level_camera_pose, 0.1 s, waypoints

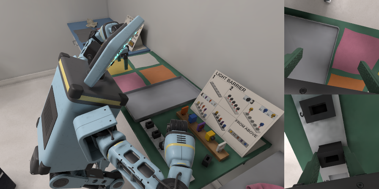R 149 791 504, -1 100 -1, 90 1 44, 44. L -127 546 1008, 1 100 0, -45 0 90, 110. Base. Camera 830, 0 62 78, 100 0 0
R537698376499600499590501544044 L468636502501600500455500590110 B500500500

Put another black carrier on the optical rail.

R537698376499600499590501544038 L468636502500600500455500589110 B500501500
